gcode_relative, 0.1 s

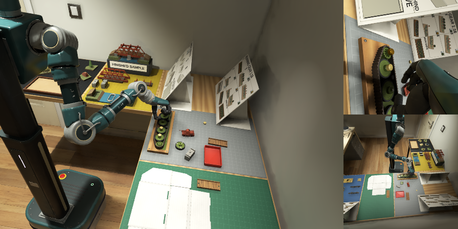R 237 -543 61, -24 -36 -90, 76 -64 5, 14, tips 17 26 107, 17 67 107, 6 43 74, -10 41 65, -22 39 59. Base. Camera -644 -726 826, 76 12 -63, 23 -97 9

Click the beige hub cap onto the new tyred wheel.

G91 G1 X5.5 Y-13.6 Z0.1 A0.4 B-0.3 C1.0 S13.7
